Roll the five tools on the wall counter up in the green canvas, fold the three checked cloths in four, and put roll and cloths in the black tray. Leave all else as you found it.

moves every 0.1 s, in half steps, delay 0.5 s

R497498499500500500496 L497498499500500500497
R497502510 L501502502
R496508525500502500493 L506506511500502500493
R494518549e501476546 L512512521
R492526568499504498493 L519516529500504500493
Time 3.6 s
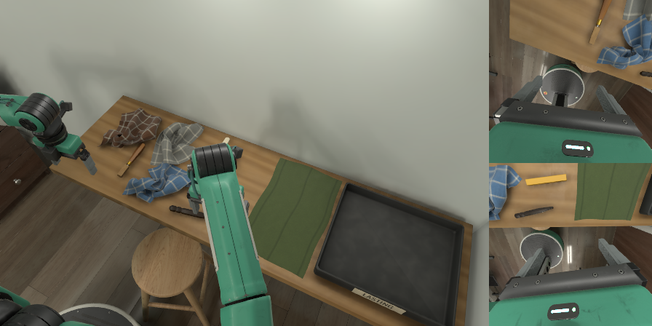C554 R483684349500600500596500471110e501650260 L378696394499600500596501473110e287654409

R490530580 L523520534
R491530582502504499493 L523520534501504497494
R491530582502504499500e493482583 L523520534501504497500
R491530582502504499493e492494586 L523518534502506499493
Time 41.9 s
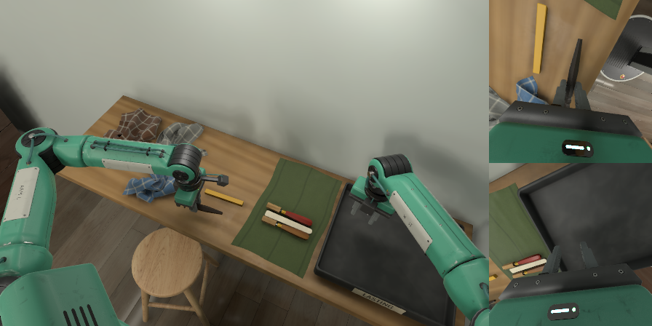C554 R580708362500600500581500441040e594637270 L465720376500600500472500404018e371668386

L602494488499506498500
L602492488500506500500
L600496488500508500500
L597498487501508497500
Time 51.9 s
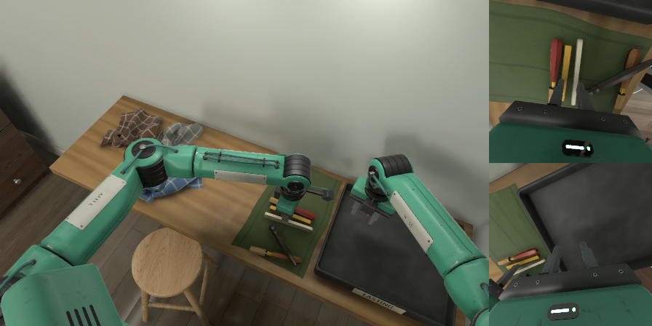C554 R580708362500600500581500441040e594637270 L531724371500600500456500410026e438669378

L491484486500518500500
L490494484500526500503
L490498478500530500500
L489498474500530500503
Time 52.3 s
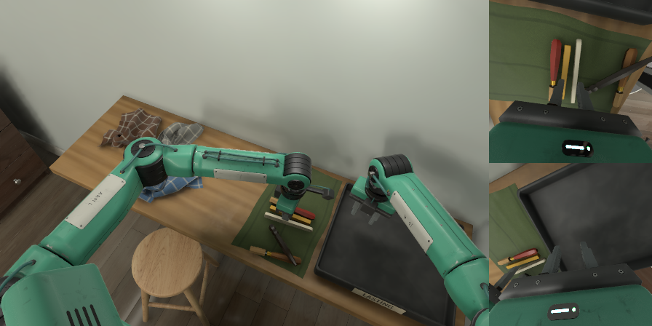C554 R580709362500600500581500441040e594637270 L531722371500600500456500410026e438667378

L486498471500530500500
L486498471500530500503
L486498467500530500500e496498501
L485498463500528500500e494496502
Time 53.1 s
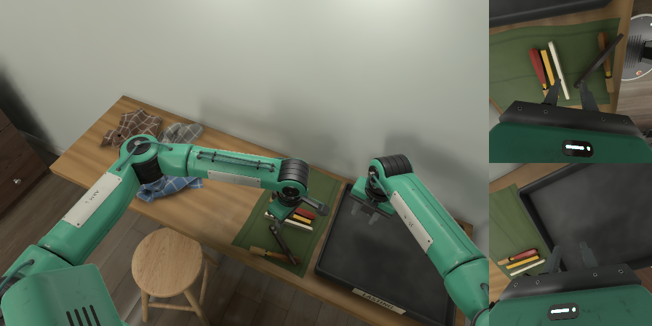C554 R580708362500600500581500441040e594637270 L528718363500600500429500430039e436666379

L494498489
hold
hold
hold
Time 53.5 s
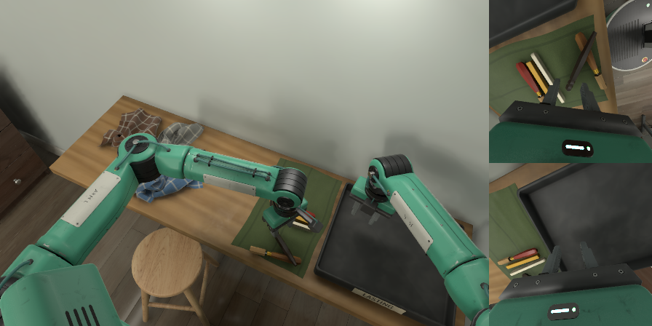C554 R580708362500600500581500441040e594637270 L525718356500600500417500445042e435666379

L497506499497500497497
L497516499492502496494
L497526499489504493500
L499530498487504492500
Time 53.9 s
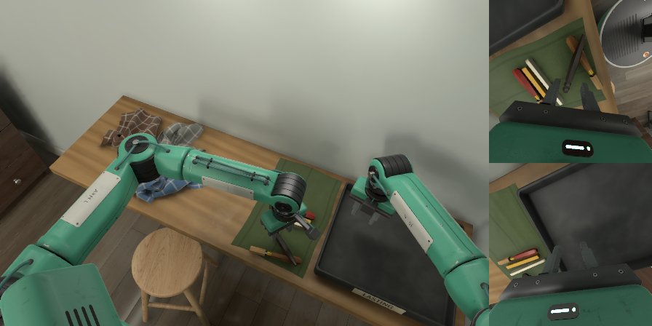C554 R580708362500600500581500441040e594637270 L524718353500600500414500450042e435666379

L499530498486502490500
L497526499487502492496
L497520499490502495500
L499512498492502496500
L499504498
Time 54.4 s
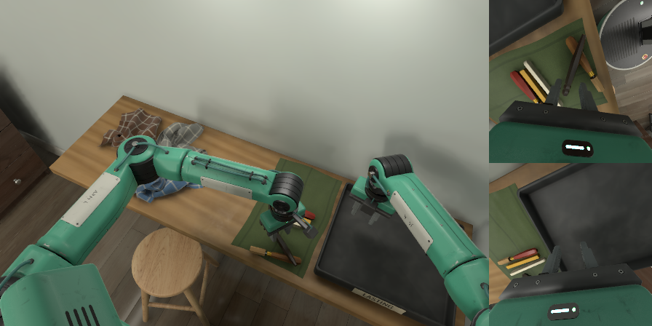C554 R580708362500600500581500441040e594637270 L524721353502600496413500451036e433669380

hold
hold
L497498499500500500495
hold
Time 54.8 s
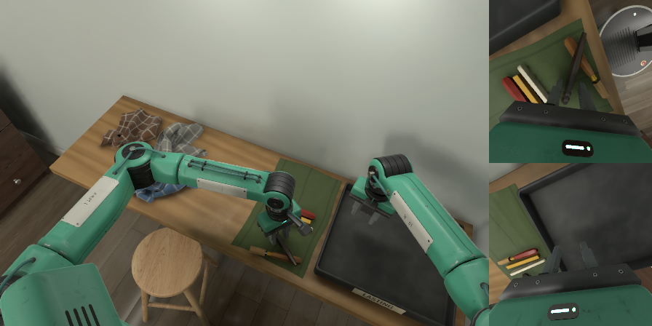C554 R580708362500600500581500441040e594637270 L524728353507599486412500452032e429676381

hold
L497498499502500499495
hold
L496498499500500500495
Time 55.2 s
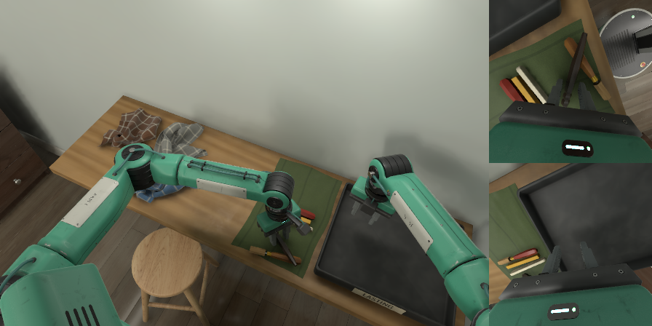C554 R580708362500600500581500441040e594637270 L525728353508598484412500452032e429677381

hold
L497498499500500500495
hold
L497498499500500500495
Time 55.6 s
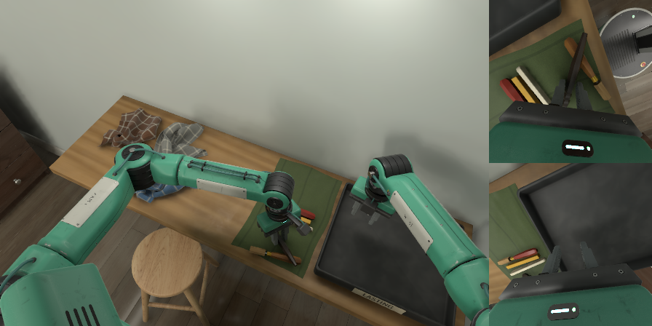C554 R580708362500600500581500441040e594637270 L525728353508599485412500452022e429677381

hold
hold
L497488499
L497476499
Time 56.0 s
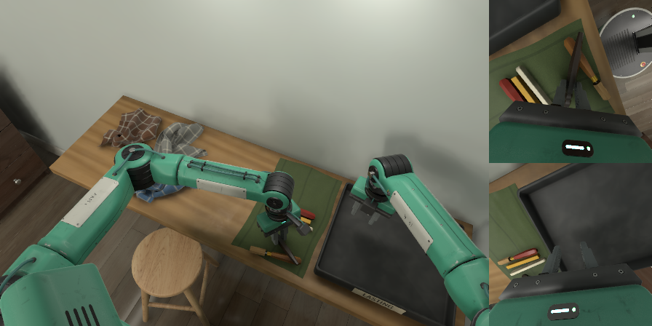C554 R580708362500600500581500441040e594637270 L525728353508599485412500453018e429677381

L498470501500498500500
L498474501503492501500e503480501
L497484503503482503500
L494492508506476504500
L494498513506472506500
L493498517506470506500
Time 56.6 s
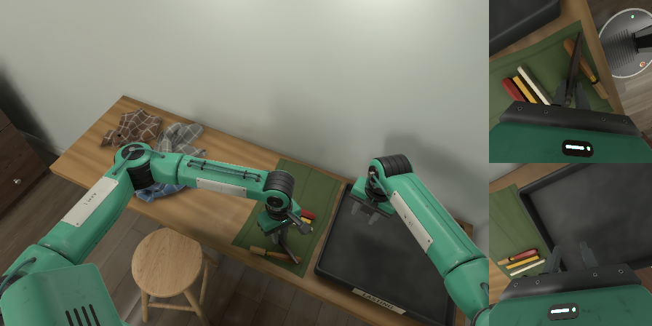C554 R580708362500600500581500441040e594637270 L525725353508599485412500452018e429675381

L491500518506468506500
L492500520506470506500
L492500520506470506500
L494500519506470506500
